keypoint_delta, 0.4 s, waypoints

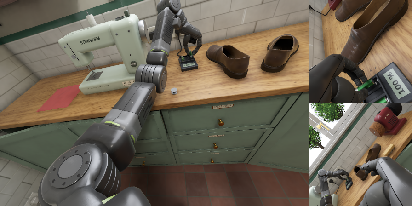R 308 121 28, -71 5 70, 70 5 71, 96, tips 15 -12 123, 21 106 124, 4 106 125, -13 107 122, -28 104 102. L 120 285 619, -11 99 13, -99 -11 0, 9, tips 14 -34 124, 24 -59 125, 6 -59 125, -10 -43 56, -22 -42 51. Camera 1177, -16 68 72, 97 23 0

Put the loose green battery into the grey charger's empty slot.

R500500499500501501500501501 L501502499508501501489499501t501490497i499505499m499504498r500501501l500500500
